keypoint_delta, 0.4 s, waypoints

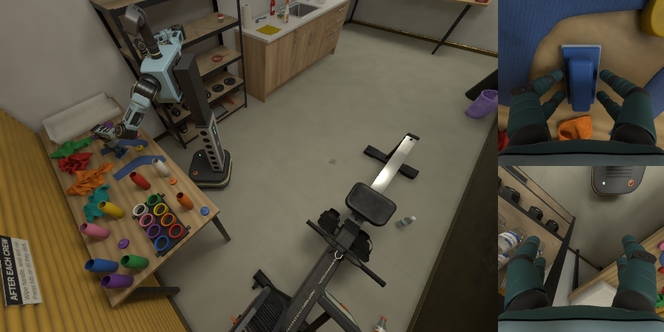R -833 776 1480, 0 100 0, -5 0 -100, 112, tips 19 -66 131, 19 66 131, -19 66 131, -19 -66 131. L -1053 1035 869, 1 100 0, 92 -1 -39, 50, tips 19 33 131, 19 -33 131, -19 -33 131, -19 33 131. Base. Camera 1869, -4 83 56, 100 5 0

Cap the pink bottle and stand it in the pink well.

R500500500m500500500r500500500 L507425521500501472497501525t500508501i500492500m500492500r500508500 B500500500
